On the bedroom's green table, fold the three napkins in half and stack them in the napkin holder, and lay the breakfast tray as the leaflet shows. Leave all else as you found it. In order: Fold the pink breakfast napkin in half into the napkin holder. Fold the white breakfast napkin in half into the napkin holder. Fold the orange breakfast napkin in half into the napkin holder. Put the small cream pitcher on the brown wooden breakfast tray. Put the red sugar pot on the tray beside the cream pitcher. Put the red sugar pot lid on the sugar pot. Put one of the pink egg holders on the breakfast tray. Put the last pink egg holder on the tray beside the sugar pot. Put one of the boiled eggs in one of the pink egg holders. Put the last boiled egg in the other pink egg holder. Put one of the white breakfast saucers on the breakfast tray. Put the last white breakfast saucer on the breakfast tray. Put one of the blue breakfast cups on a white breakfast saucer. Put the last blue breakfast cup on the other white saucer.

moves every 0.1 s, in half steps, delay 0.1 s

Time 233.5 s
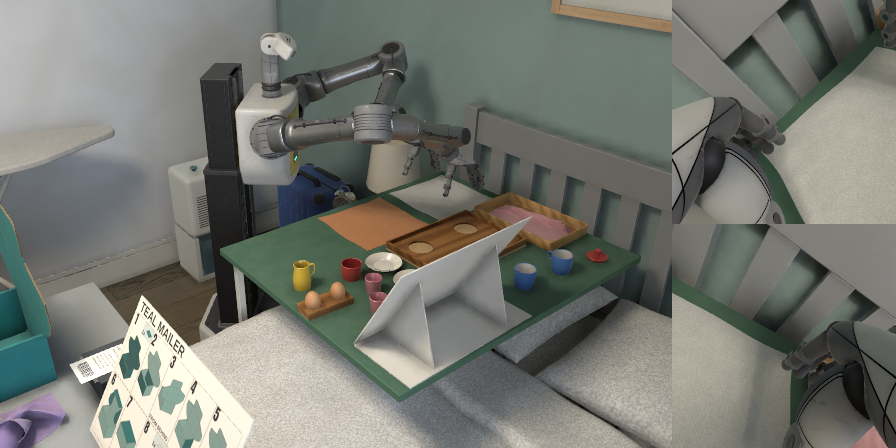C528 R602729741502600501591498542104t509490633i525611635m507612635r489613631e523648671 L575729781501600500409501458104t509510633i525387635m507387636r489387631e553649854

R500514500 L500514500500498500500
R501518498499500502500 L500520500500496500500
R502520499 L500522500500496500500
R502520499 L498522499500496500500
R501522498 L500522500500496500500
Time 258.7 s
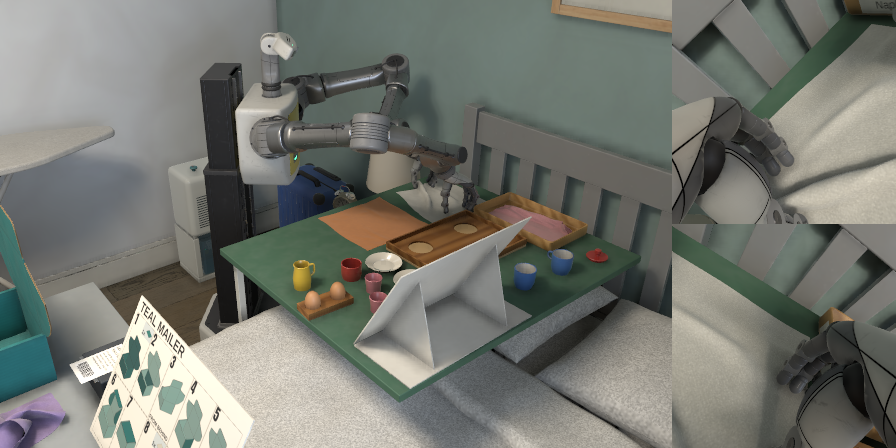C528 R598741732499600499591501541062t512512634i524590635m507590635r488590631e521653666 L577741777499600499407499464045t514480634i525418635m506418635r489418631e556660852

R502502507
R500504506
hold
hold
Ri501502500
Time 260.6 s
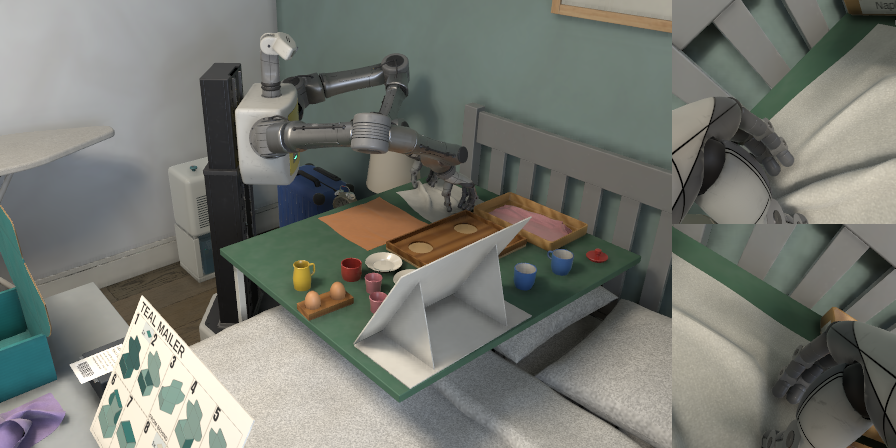C528 R598742733498600499592502540037t514523634i524575635m506577635r488580632e522653667 L577741777499600499407499464045t514480634i525418635m506418635r489418631e556660852

Ri501508501
Rm500506502
Ri500506501m500506502
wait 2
Rm500506501
hold
Rt500502500i500501501m500502501r500499500
Ri501500500 L499500502499500502500
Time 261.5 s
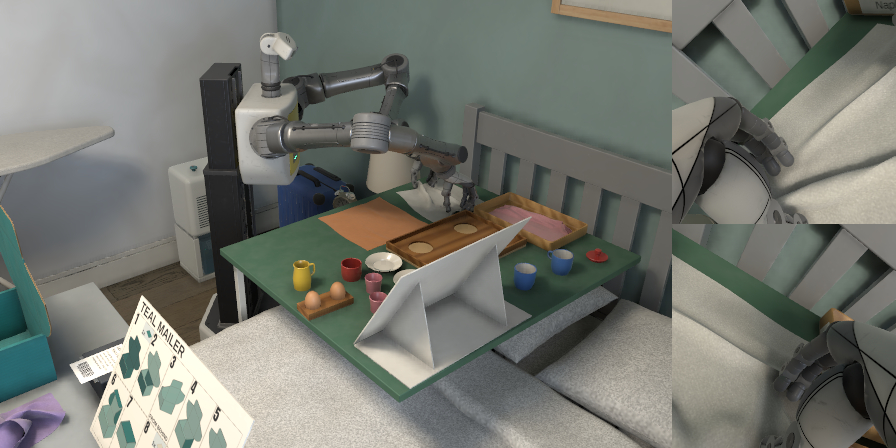C528 R598741733498600500592502540042t514522634i525580636m507580635r488580632e521653667 L577741777499600499407499464045t514480634i525418635m506418635r489418631e556660852

Rt500502500i500499500m500499500r500498500 L499500502499502504500t500499500i500501500m500501500r500502500
R499504502498500501500t500502500i500498500r500496500 L499500502i501500500m501500500r500503500
Rt501509498i500494499m500497499r500494500 L499500502498500501500t501489498i500505499m500503499r500505500
Rt500502500i500499500m500499500r500499500 Lt500499500i500501500m500501500r500501500
Rt500504500i500497500m500499500r500499500 L498498501500500500500t500497500i500502500r500501500
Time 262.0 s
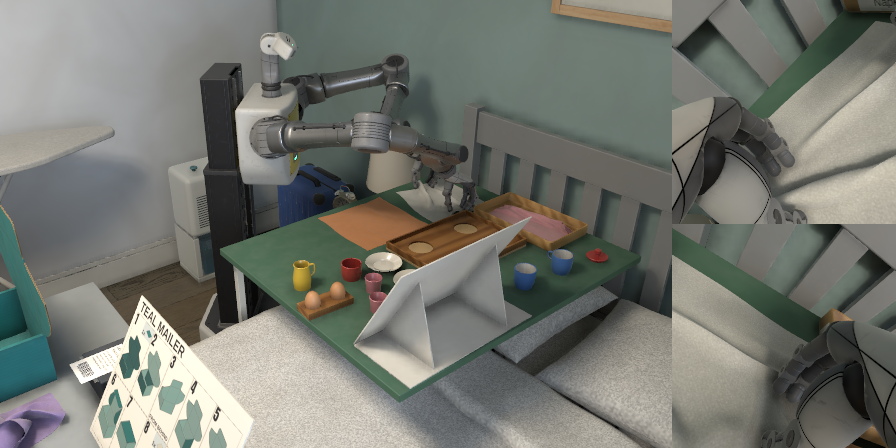C528 R599742733498600499592502540032t515529633i525577635m507577635r488575632e522653667 L577741777497600498407496465037t515474633i525421635m506420635r489422631e556661853

Rt500511497i499492498m500497499r500497500 Lt501488498i499507499m500504500r500503500
Rt500501500i500499500m500499500r500500499 Lt502476493i499514497m500508498r500504500
Rr500499500 Lt502474492i499515497m500509498r500504500
Lt501480493i499512497m500509498r500505500
Rt500505499i500497500m500499500r500497500 Lt496519506i501491503m500497502r500499500
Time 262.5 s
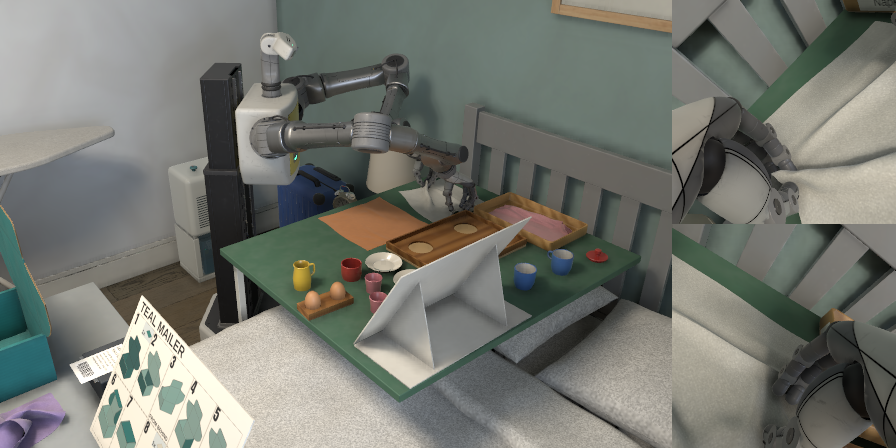C528 R598742733498600499592502540030t515529634i524576635m507576635r488574631e522653667 L577741777497600499406497465001t519450627i524436632m506430633r489427631e556660853

Rt500499500i501500500r501500500 Lt495527508i501488504
Rt500499500m500500501r501500500 Lt495525506i501488503
Rt500507498i500495499m500498499r500498500 Lt499508501i500497500
Rt501517495i499490498m500495498
R498498501500500500500t502520494i499488497m500494498 Lt500498500i500501500
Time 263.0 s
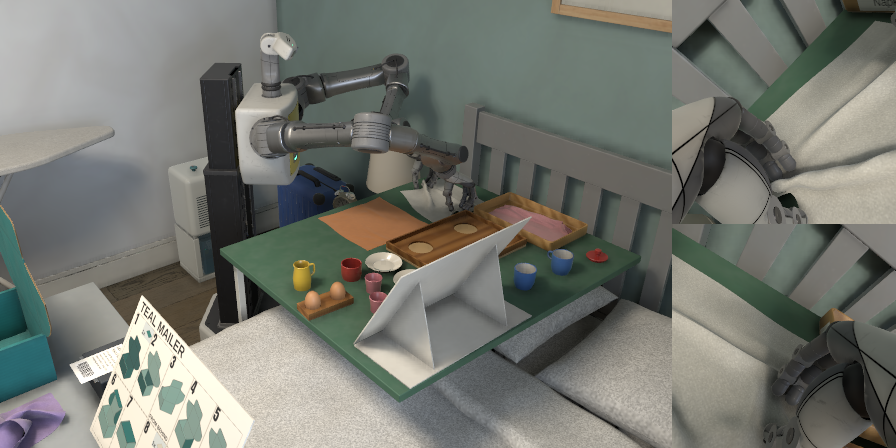C528 R598742733498600499592502540019t517538632i525573634m507573634r489571631e522653667 L577741777497600499406497465035t514475634i525424635m507425635r489424631e556660853

Rt500514496
Rt499507498i499495499m500497500r500498500 Lt500499500
Rt499504499i500497500m500497500r500497500
Rt499503499i500497500m500497500r500497500
R499496502t497482506i501507503m500502502r500501500e500512500 Lt500502500i500498500m500498500r500498500
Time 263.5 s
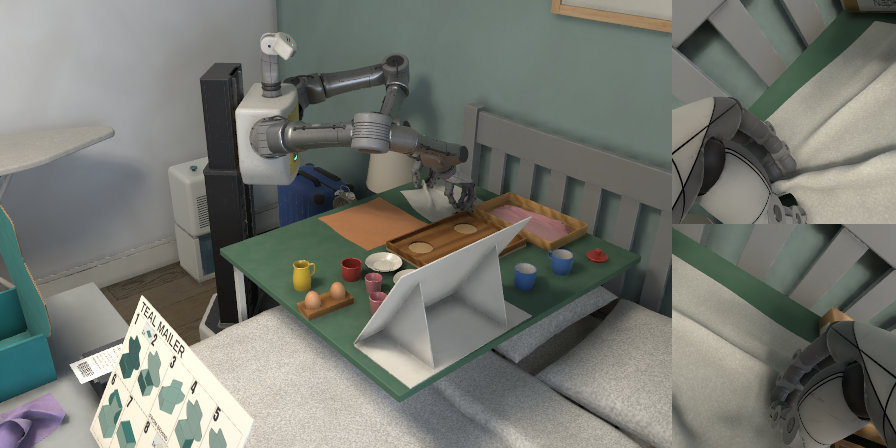C528 R598742733498600499592502540000t519551628i524563633m507567633r489568631e522653667 L577741777497600499406497465033t515474634i525425636m507425635r489424631e556660853

R498492501i501506503m500502502 L500496500t499505500i500495500m500495500r500495500
R496486501t497482505i501507502m500504502r500504500 L500494500t499507500i500493500m500493500r500493500
R496482501t498489501i500507500m500506500r500506500 L498492499
R496488501t498490500i500509500m500509500r500509500 L498494499
R494494500t498489500i500510500m500510500r500510500 L500496494
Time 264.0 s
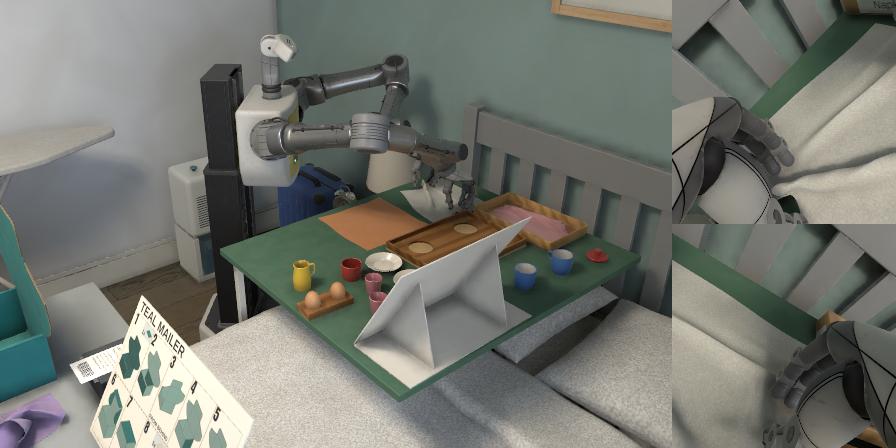C528 R598739733498600499592502540031t515527634i525575635m507575635r489575631e520652666 L577740776497600499406497465047t513481634i525417636m507417635r489417631e555660853

R492498500t498489500i500510500m500511500r500511500 L501498490
R490498499t498489500i500511500m500511500r500511500 L501498490500502500500
R490498499501500498500t498489500i500511500m500511500r500511500 L500498492
R492498500t498489500i500511500m500510500r500510500 L500498492
R492498500t498489499i500511500m500510500r500510500 L501498490
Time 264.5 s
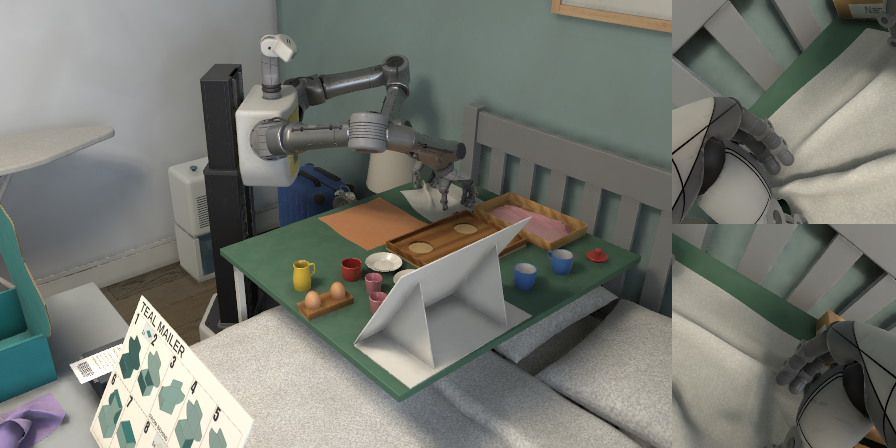C528 R596739733499600499592501540066t512510634i525592636m507592635r489593631e519652665 L578740773497600499406496466048t513481634i525417636m507417635r489417631e556661850

R491498502t498489499i500511500m500511500r500511500 L501498490
R489498501t498489500i500510500m500511500r500511500 L500500492
R489498501t498490500i500510500m500511500r500511500
R492498500t499491499m500510500r500509500 L498502499
R492498500501500498500i500506499r500506500 L498504501
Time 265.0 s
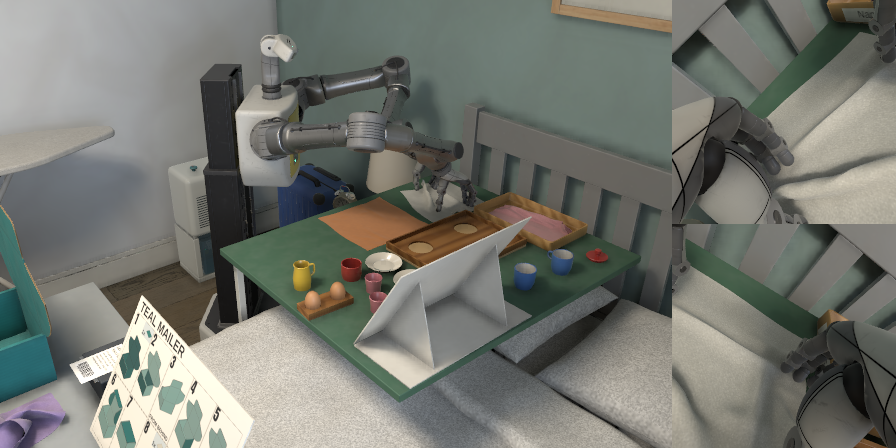C528 R594739732499600499592501540100t509493634i525609636m507609635r489610632e518651665 L578741771497600499406496466048t513481634i525417636m507417635r489417631e556661848

R492498500
R490498499
R489498501
R491496502
R492496500
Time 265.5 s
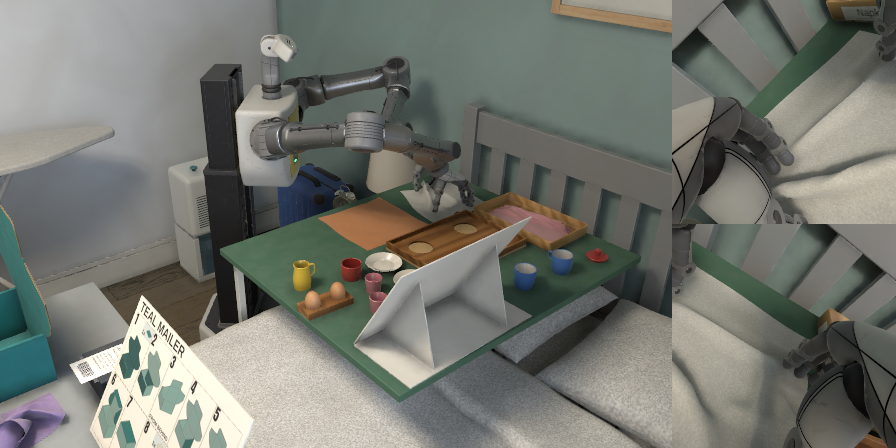C528 R592739732500600500592500540104t509490633i525612635m507612635r489613632e517651663 L578741771497600499406496466048t513481634i525417636m507417635r489417631e556662848

R492498500
R491500502501500498500
R491498502
R491498502
R494498500
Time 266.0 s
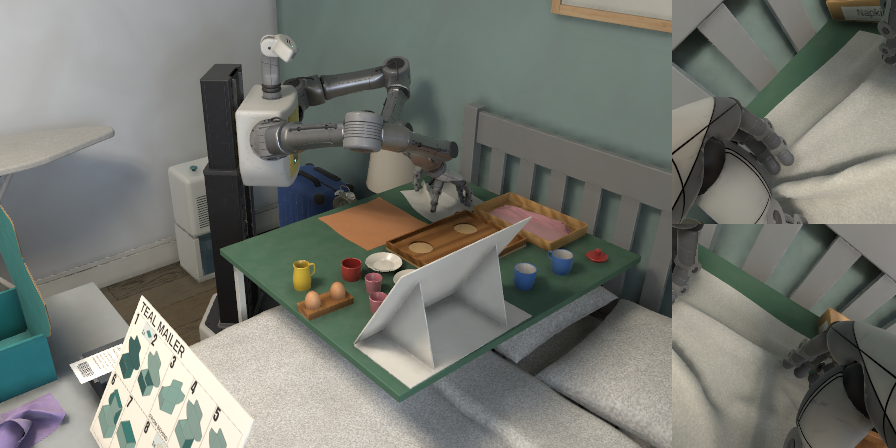C528 R591739731501600500592499540104t509490633i525612635m507612635r489613632e516650663 L578741771497600499406496466048t513481634i525417636m507417635r489417631e556662848

hold
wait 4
R498500501
R498504501
R498506501
R499504504
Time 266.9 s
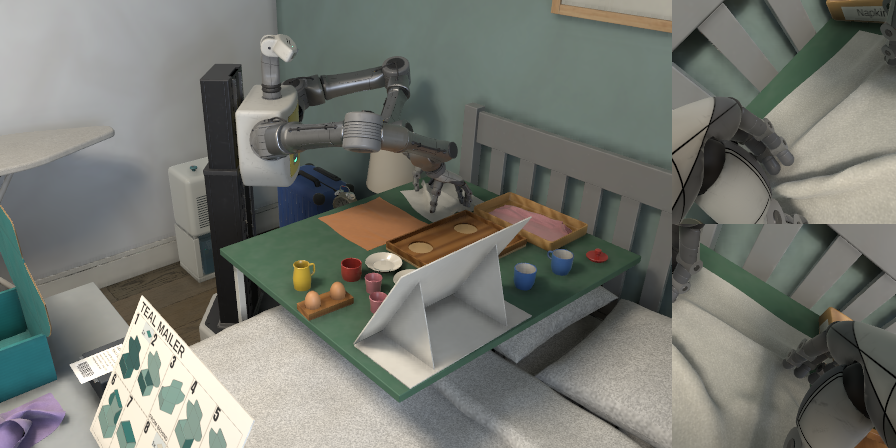C528 R590740731501600500592499540104t509490633i525612635m507612635r489613632e516651662 L578741771497600499406496466048t513481634i525417636m507417635r489417631e556662848

R499504504
hold
R498502501
hold
hold
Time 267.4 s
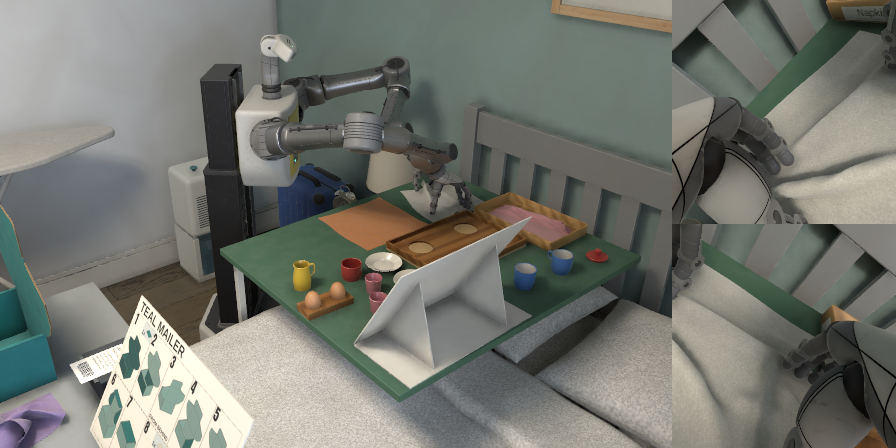C528 R591741731501600500592499540104t509490633i525612635m507612635r489613632e516651663 L578741771497600499406496466048t513481634i525417636m507417635r489417631e556662848

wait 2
R498502501500498500500
R498506501
R498506501
R497506503
R498506501
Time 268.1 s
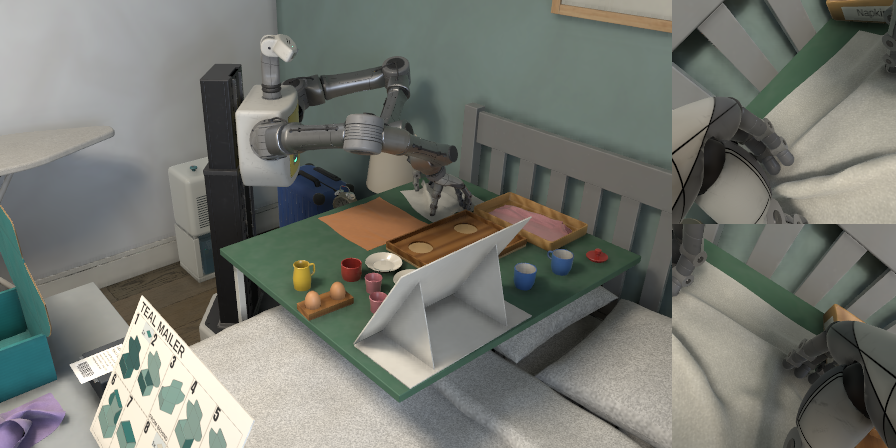C528 R591742731501600500591499541104t509490633i525612635m507612635r489613632e516652662 L578741771497600499406496466048t513481634i525417636m507417635r489417631e556662848

L499500502
Rm500501500
hold
R498506501
Rt500502501i500498501m500498501r500498500
R496506501499500504500
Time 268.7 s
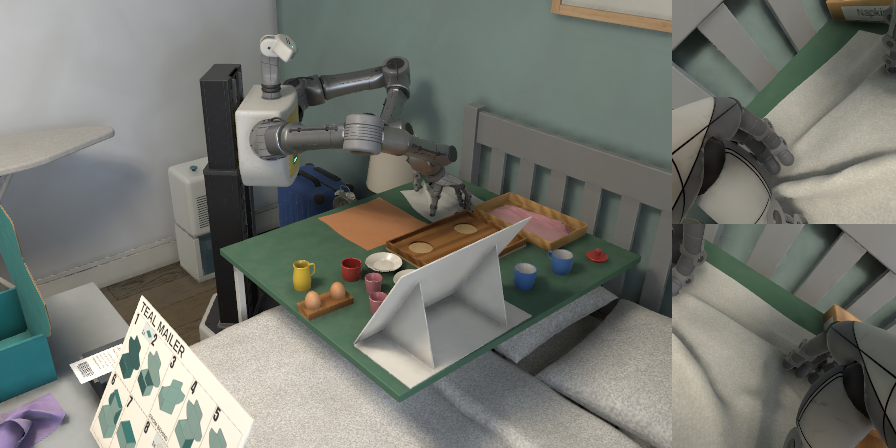C528 R591742731502600501591498541104t509490633i525612635m507612635r489612632e516652662 L578741771497600499406496466048t513481634i525417636m507417635r489417631e556662848

R494506500t501505501i500495501m500496501
R492506498t500510502i499495501r500496500
R490506497t500525503i499488502m500491501r500495500
R490506499497500503500t501541501i499480503m500485501r500495500
R490506499t502545499i499478503m500484501
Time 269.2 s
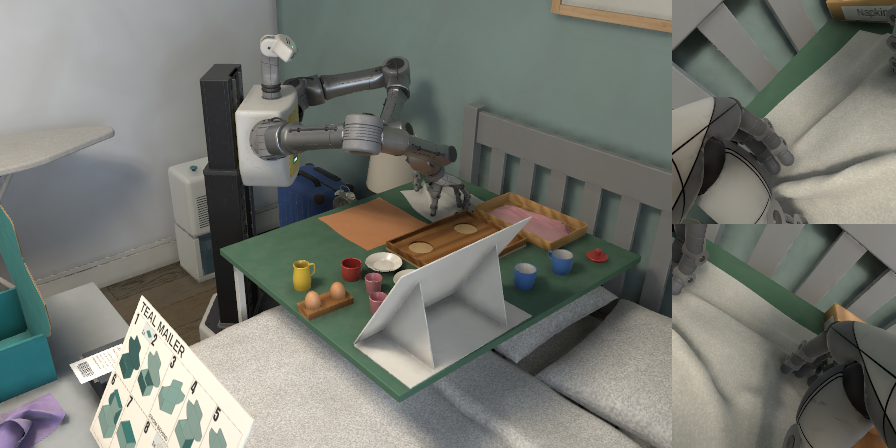C528 R589742731501600500591500541084t511504636i524600637m507607635r489606632e516652662 L578741771497600499406497466048t513481634i525417636m507417635r489417631e556662848

R492508500499500504500t501538496i499482501m500488500r500497500
R492508498t500529494i499485499m500493500r500496500
R490506497t498485498i501496497m500489499r500489500
R488506497497500503500t496474501i502498497m500494500r500486500
R488504497t496473501i502499497m500501500r500493500
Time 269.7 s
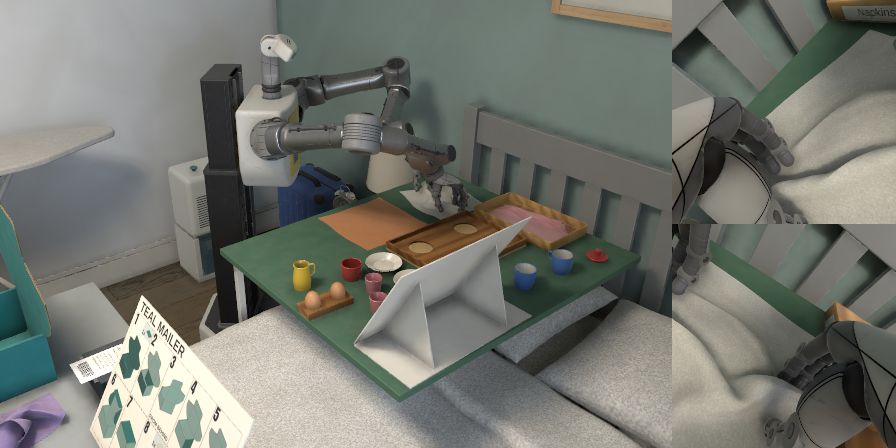C528 R588742730500600500591500541052t514522634i525593636m507589635r489594632e515651661 L578741771497600499406496466047t513481634i525418636m507417635r489417631e556662848

R490502497499500504500t498490500i501495497m500500501r500496500
R490502497499500504500t499494500i500501499m500502500r500502500
R490504497i499503501
R490506497
hold
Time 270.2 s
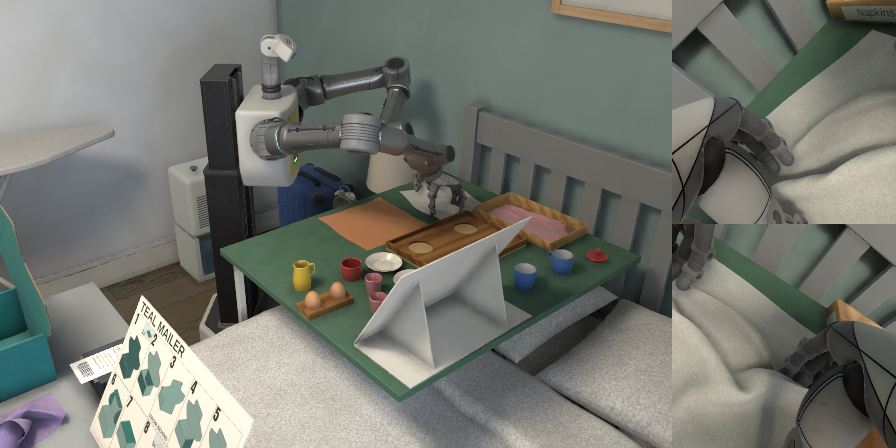C528 R587741730499600499591502541069t512509634i525593635m507596635r489593632e514651661 L578741771497600499406496466048t513481634i525417636m507417635r489417631e556662848

Rm500496500
R494506500
Rm499495500
Rm499494501
Rm500493501
hold
R494504498t500499500i500501500r500501500 Lt500499500i500501500m500501500r500501500
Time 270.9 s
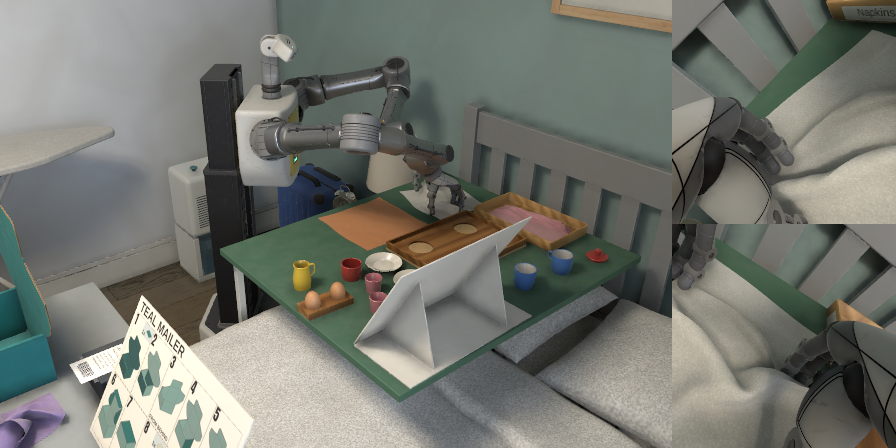C528 R587741730499600499591501541069t512509634i525593635m507596635r489593632e514651660 L578741771497600499406496466048t513481634i525417636m507417635r489417631e556662848

R496502501 L499498502500502500500
R496498501m500493500
R496496501
R498494501t500502500i500497500r500498500
R503494505499500502500t500504500r500495500
R508498508t500499500i500499500m500499500r500497500 L499498502
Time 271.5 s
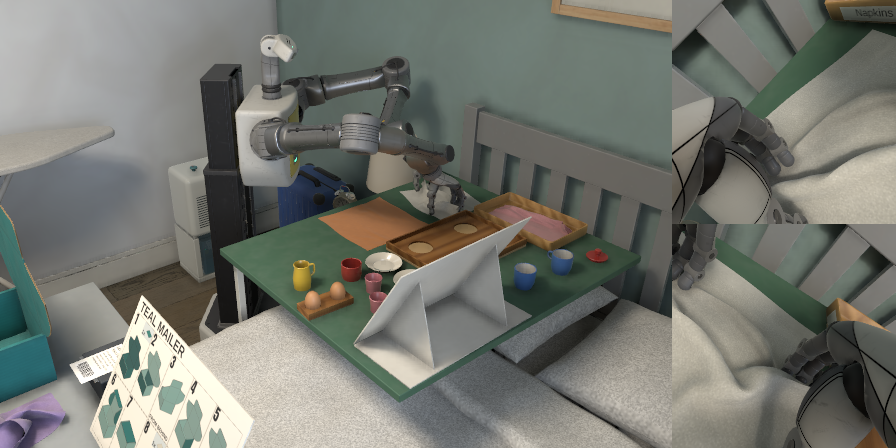C528 R586741729498600499591502541065t512509634i525592635m507589636r489593632e514651661 L578741771497600499406496466046t513480634i525418636m507418635r489418631e556662848

R510500509t500502500i500497500
R509498506t501504500i500495500m500496500r500496500
R507498506499500502500i500495500r500495500
R509498506t501505500i500495500m500495500r500495500
R511498507498498499500t501504500i500495500m500496500r500495500
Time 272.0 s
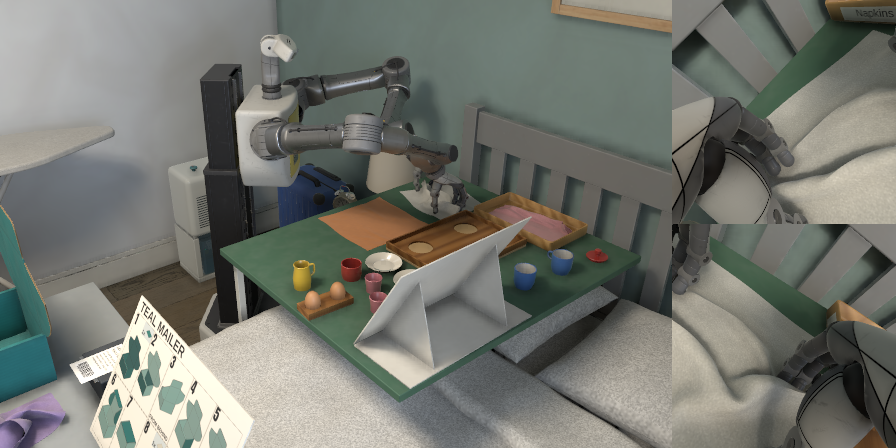C528 R589741731496600499591504541056t513514634i525586635m507585636r489586632e517652662 L579741771497600499406496466046t513480634i525418636m507418635r489418631e556662848

R506498508t501504500
R503498505t499500500i501500500m500499500
R499498502500500500500t501510499i500495500m500496499r500495500
Rt500501500i500499500m500500499r500500499
Rt501503500i500497500m500498500r500498500 Lt501497500i500503500m500502500r500502500
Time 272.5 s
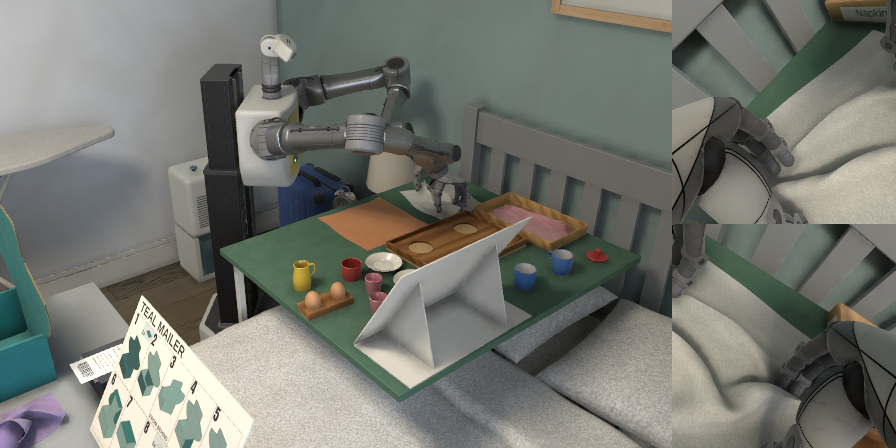C528 R591741732496600498591504542043t514521634i525581635m507580635r489580632e517652663 L579741771497600499406496466046t513480634i525418636m507418635r489418631e556662848

Rt500503500i500498500m500499500r500497500 Lt500495499m500501500r500505500
Rt500499500i500500501m500501500r500497500 Lt500499500i500501500r500503500
Rt500501500i500499500m500499500r500499500 Lt500498500i500502500m500501500
Rt501511498i499493499m500496500r500497500 Lt501489498i500507498m500503499r500504500
Rt500501500i500496499m500499500r500498500 Lt500499500i500503500m500502500r500502500
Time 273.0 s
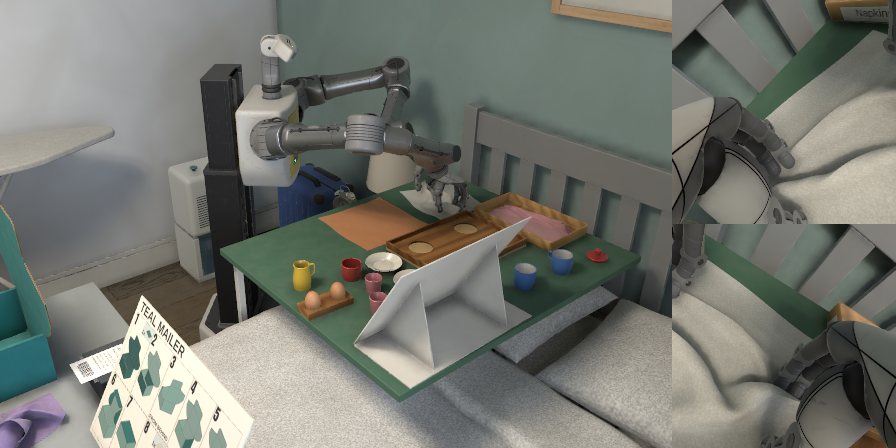C528 R591741732496600498591504542041t514522634i525579636m507580635r489578631e517652663 L579741771497600499406496466040t514477634i525422636m506420635r489421631e556662849

Rt500501500i500498500m500497500 Lt500499500i500501500m500504500r500502500
Rt500508498i500495499m500497499r500497500 Lt500492499i500504500r500503500
Rt500498500i500501500m500501500r500499500 Lt500502500i500499500m500500501r500501500
Rt499498501i500501501m500501501 Lt500503500i500499500m500501500r500499500
Rt500506500i500497500m500498500r500498500 Lt500502501i500501500m500502500r500502500
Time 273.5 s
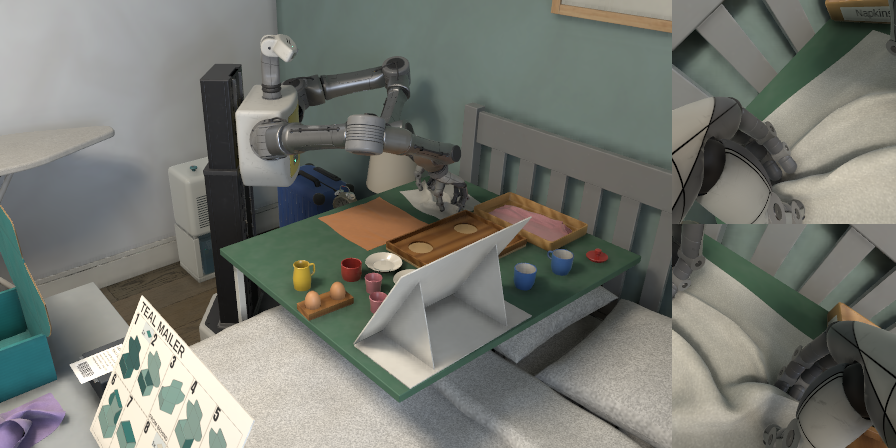C528 R591741732496600498591504542031t515529633i525574635m507577635r489574631e517652663 L579741771497600499406496466030t515471633i525426635m506423636r489425631e556662849

Rt500500501i500499500m500499500 Lt500500501i500501500m500501499r500503500
Rt500502500i500498500m500496500 Lt501484496i499509498m500505498r500505500
Rt500506499i500496500m500498500r500497500 Lt500499500i500501500m500502500r500501500
Rt500499500i500501500m500500501r500499500 Lt500497499i500501500m500500501r500501500
Rt500498500i500501500m500498500r500501500 Lt501487496i500506498m500503499r500502500
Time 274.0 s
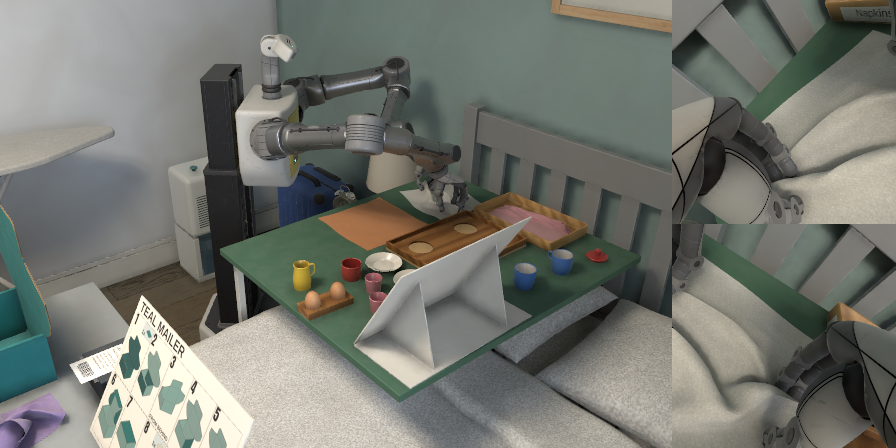C528 R591741732496600498591504542023t516533633i525570635m507573635r489571631e517652663 L579741771497600499406496466021t516466633i524430634m506427635r489429631e556662849

Rt500505499i500496499m500497499r500498500 Lt503471489i499516495m500508497
Rt500498501i500501501m500499500r500498500 Lt503468485i498518493m500510496r500502500
Rt500501501i500498500m500497500r500497500 Lt501479490i498513496m500508498r500503500
Rt500504499i500497499m500499500r500497500 Lt501483492r500503500
Rt502521493i499487496m500494498r500496500 Lt500486494i499512496m500503500r500504500
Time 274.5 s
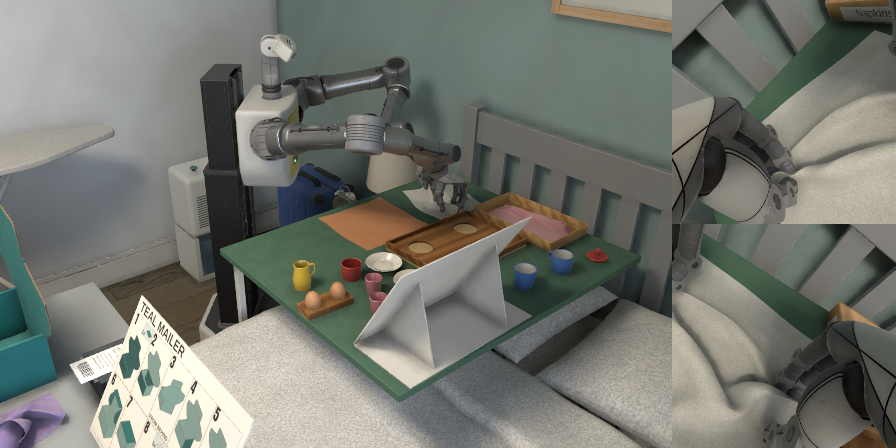C528 R591741732496600498591504542023t515532634i525570635m506571635r489569631e517652663 L579741771497600499406496466000t519449628i524436633m506436632r489432631e556662849

Rt500500501i500499500m500499500r499500500 Lt500491497i499510497m500502501r500504500
Rt499501500i500500501m500499500r500499500 Lt499497500i499507499m500500501
Rt499505499i500498500m500497500r500497500 Lt498502501i499505499r500503500
Rt501518493i499490497m500494498r500496500 Lt499497499i499507498m500501500r500503500
Rt499493502i500503501m500501501r500499500 Lt499495499i500508498m500502500
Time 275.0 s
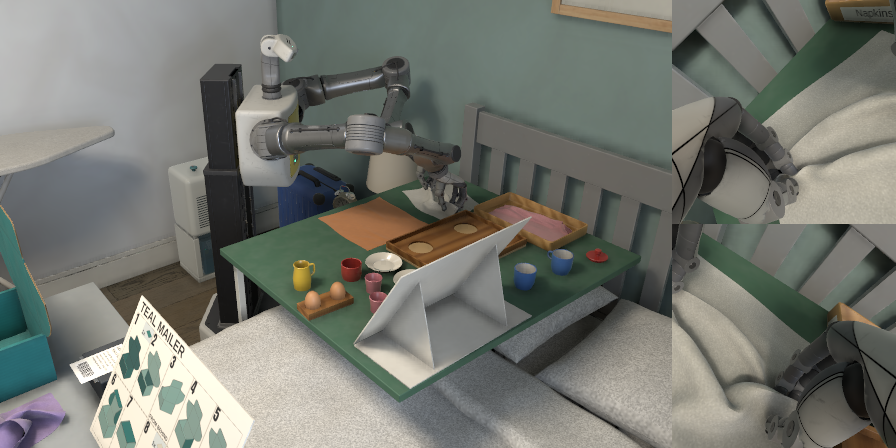C528 R591741732496600498591504542004t518544631i524563634m506566634r489565631e517652663 L579741771497600499406496466000t519451630i524437634m507436633r489438631e556662849

Rt498490504i501502502m500500502 Lt500492497i499509497
Rt498495502i500502501m500501501r500499500 Lt500492497m500502499
Rt501516494i499490497m500494498r500496500 Lt499495498i499508498m500502500r500501500
Rt500499500i500500501m500498500r500498500 Lt499498499i500506498m500501500
Rt499496502i501501501m500499501r500498500 Lt500493497i499509497m500502499
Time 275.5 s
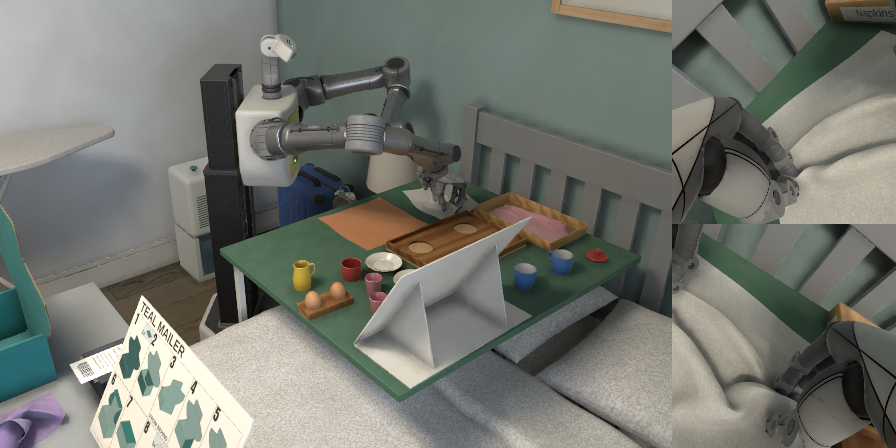C528 R591741732496600498591504542000t518546631i524560634m507563634r489562632e517652663 L579741771497600499406496466000t519451631i524438635m507438634r489440631e556662849

Rt498491503i501504501m500497501r500496500 Lt502480490i498516493m499506497r500501500
Ri500502500m500495500r500495500 Lt503472485i497520491m499508497
Rm500495500r500494500 Lt503473485
Rm500495500r500494500 Lt503473485m500506497r500501500
Rm500495500r500494500 Lt503473485i494520491m500507497r500502500
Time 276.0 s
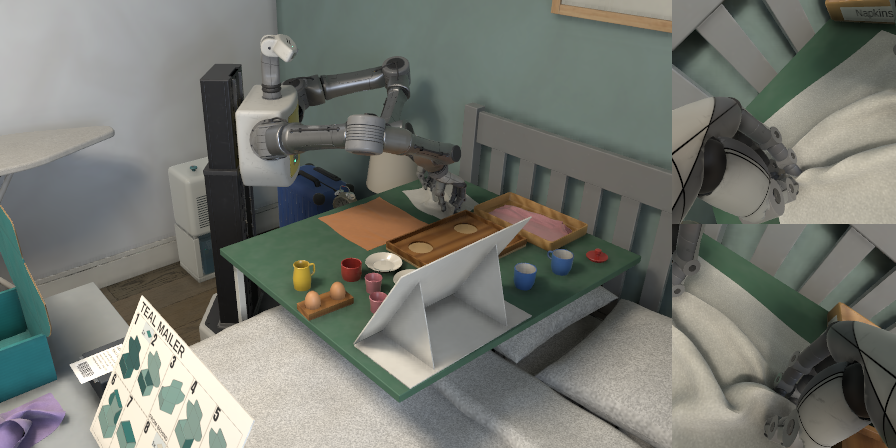C528 R591741732496600498591504542009t516537634i525564636m507558636r489556632e517652663 L579741771497600499406496466000t519449630i528439635m506440633r489441631e556662849

Rm500494500 Lt503473485
Rt500503499i500499499m500499499r500501500 Lt503474485i492520491m500508497
Rt502519494i499490497m500496497 Lt502475485m500509496r500501500
Rt500502500i500498500m500498500r500499500 Lt502476485r500501500
Rt500499501i500498501m500499501 Lt502476486i492523490
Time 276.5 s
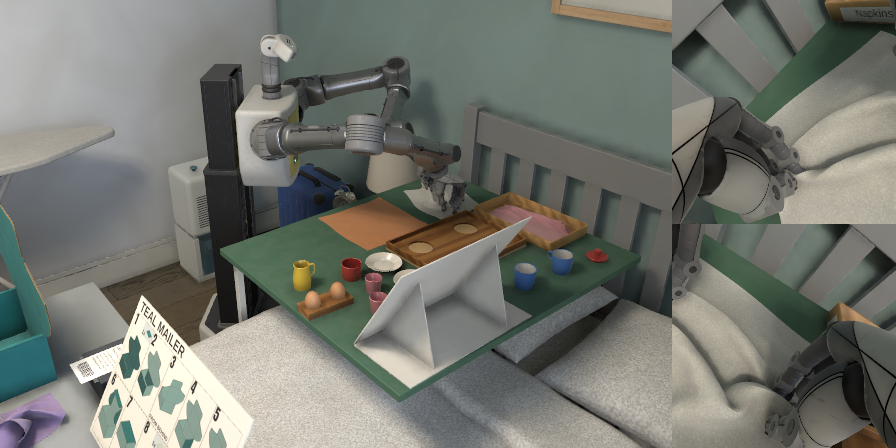C528 R591741732496600498591504542000t517543633i524559634m507554635r489553632e517652663 L579741771497600499406496466000t520445629i529437636m506440634r489443631e556662849

Rt499496501i500499501m500501500 Lt502476486
Ri500496500 Lt502476486i494525489
Ri500495500m500501500 Lt502476485
Ri500496500 Lt502476485i499529487
Ri500495500 Lt502476486r500501500
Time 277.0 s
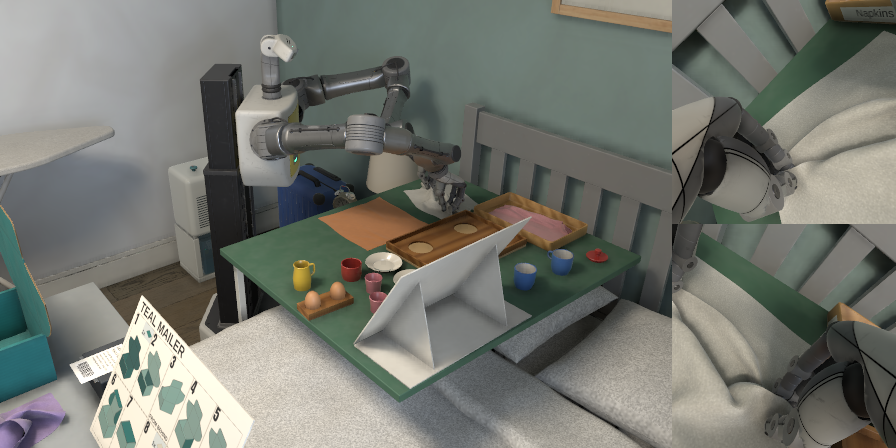C528 R591741732496600498591504542001t517538634i525556636m507555635r489551632e517652663 L579741771497600499406496466000t520444629i525434637m506442633r489444631e556662849

Rt500502499i500495499m500499499 Lt502477486i495528488
Rt502518494i498491496m499494497 Lt502477486
Rt504532486i496485492m499490495 Lt502477486
Rt505540480i495480489m499488494 Lt502476486
Rt505538480 Lt502476486
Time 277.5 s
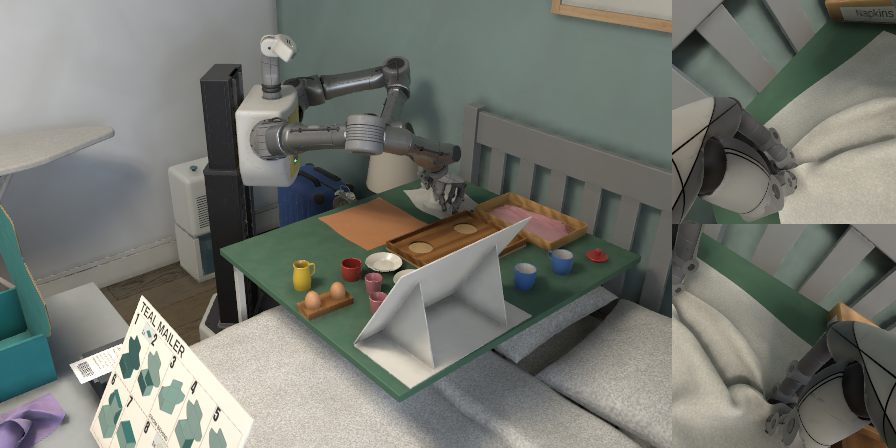C528 R591741732496600498591504542000t517541634i525554635m507553635r489551632e517652663 L579741771497600499406496466000t520444629i527435637m506442633r489444631e556662849

Rt505537480 Lt502476486
Rt505538480i495477489m497488494 Lt502476486
Rt505538480 Lt502476485m500508496
Rt505538480 Lt502476485
Rt505538480i494476488m499488493 Lt502476485
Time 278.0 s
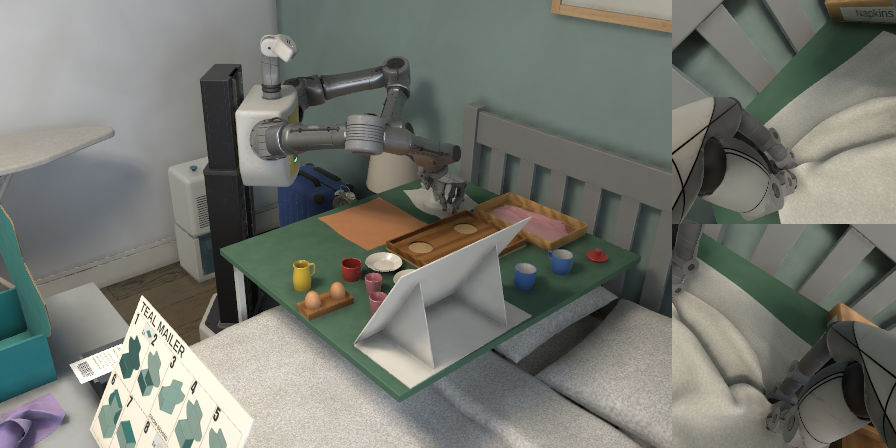C528 R591741732496600498591504542000t517543633i525555636m505552635r489551632e517652663 L579741771497600499406496466000t520444629i527434637m506442634r489444631e556662849

Rt505537480 Lt502476485
Rt505538480 Lt502476485
Rt505538480i493476488 Lt502476485
Rt505538480 Lt502476485
Rt505538479m496487493 L499498502t502476485
R498494501t505539479 L499494502t502476485
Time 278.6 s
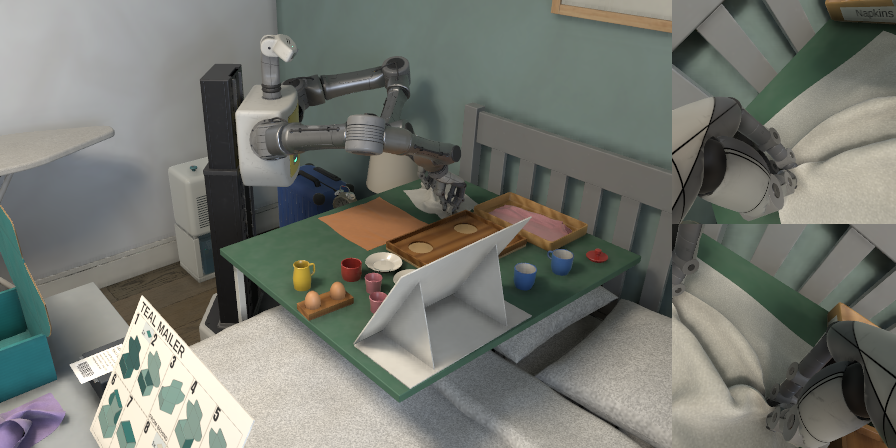C528 R591741732496600498591504542000t517543634i526554636m509553635r489551632e517652663 L579741771497600499406496466000t520444629i527434637m505442634r489444631e556662849

R498490501501500498500t505539479 L498490501501502498500t502476485
R498482501501502496500t505539479 L498482501501502496500t502476485
R498472501504502493500t505539479 L498472501501500496500t502476485
R498462501504502491500t505539479 L498462501502500494500t502476485
R496454501505502489500t505539479 L496454501502502492500t502476485
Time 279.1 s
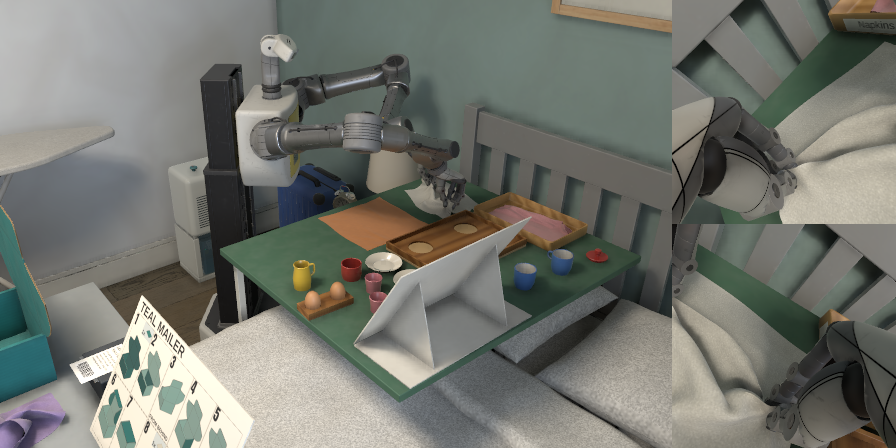C528 R591736731501600501591499541000t517543634i526554636m509553636r489551632e515650661 L579736771500600500406500467000t520444629i527434637m505442634r489444631e555658849

R499450502505502487500t505539479 L498450501502502492500t502476485e492466500
R501450502504502486500t505539479 L498450499502502492500t502476485e491464496
R506450502504502486500t505539479 L499452498503502490500t502476485
R508452500506504485500t505539479 L501452496504502491500t502476485
R511454497507504483500t505539479e485484496 L501452496504502491500t502476485
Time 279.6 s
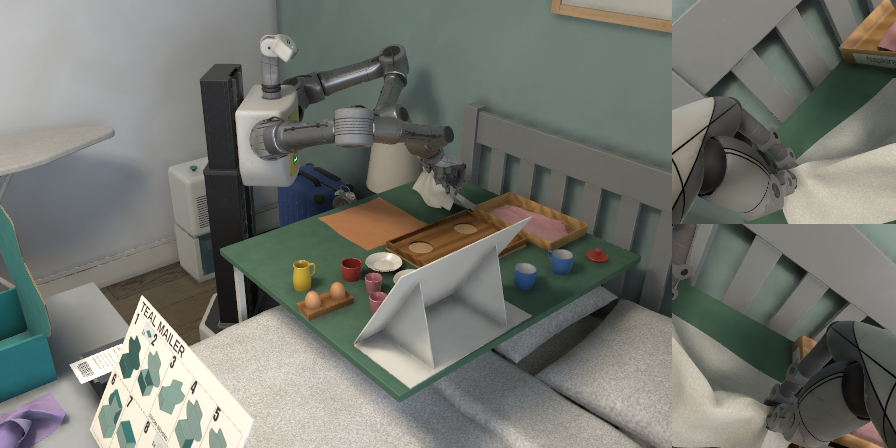C528 R593723731513599505591486538000t517543634i526554636m509553636r489551632e509645658 L579723771508600502405508469000t520444629i527434637m505442634r489444631e553649848

R511452499507504483500t505539479 L501454496503502490500t502476485
R510452501507504483500t505539479 L501452496503502488500t502476485
R512454501507506483500t505539479 L501452496503504488500t502476485
R513454499507506483500t505539479 L502454494503504490500t502476485
R513454497505504483500t505539479 L503454495503502490500t502476485e490474491
